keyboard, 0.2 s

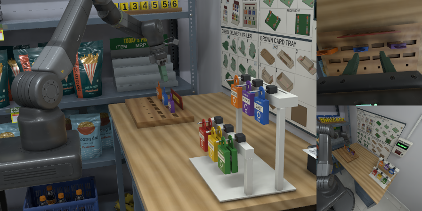R 8 346 1718, 17 98 3, 20 -1 -98, 48. Base. Camera 504, -1 27 96, 100 6 0

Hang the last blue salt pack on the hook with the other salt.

> a4 f16 w22
